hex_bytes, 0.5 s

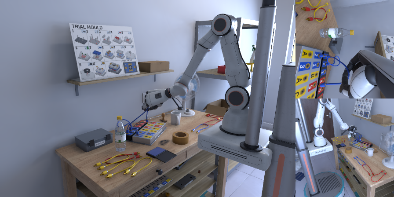R 5 437 1404, -29 64 71, -94 -5 -34, 0, tips 24 58 155, 27 74 157, 9 64 89, -14 61 80, -31 59 72. Base. Camera 641, 0 25 97, 100 0 0

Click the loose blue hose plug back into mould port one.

800800800800800800FF7800800800800800800800800800800800800800800800800800800
